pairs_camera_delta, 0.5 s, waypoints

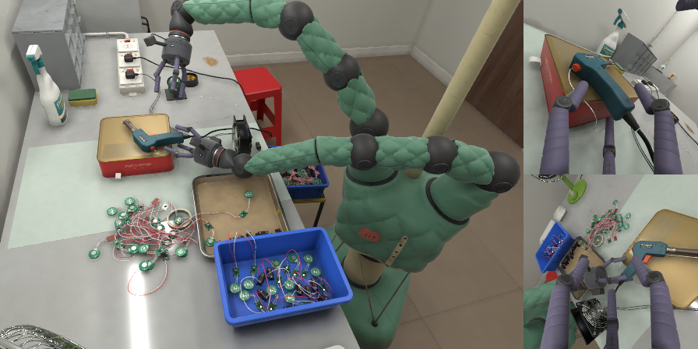R -268 -246 1057, -14 99 -9, -99 -13 10, 70. L -275 -108 1144, -91 -34 25, 27 -92 -29, 76. Camera 842, 9 -70 -71

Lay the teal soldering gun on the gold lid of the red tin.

R: position x=+0 y=+0 z=+0 | L: position x=+56 y=+32 z=-46
